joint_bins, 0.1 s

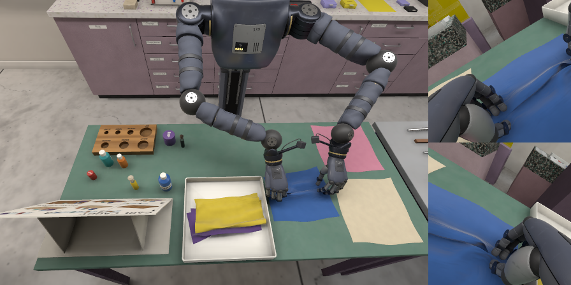R joints 64 3 -87 68 25 -60 83, 630 96 17, 9 18 -98, 100 -1 9, 6, tips 15 37 123, 21 57 125, 4 59 125, -13 55 122, -27 56 109. L joints 75 54 -104 93 39 -32 73, 610 261 16, 8 -18 -98, -100 1 -9, 14, tips 15 -32 124, 21 -61 126, 4 -62 125, -13 -62 121, -28 -64 109. Torso joints 742. Base. Camera 978 -198 826, -59 6 -80, 6 100 3

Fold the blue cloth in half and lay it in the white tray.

128 129 128 129 127 128 129 0 128 133 126 128 125 127 128 127 128 128 128 128 128 127 128 127 128 129 128 126 129 129 15 128 126 128 128 130 128 128 130 128 128 130 128 128 130 128 128 128 128 128
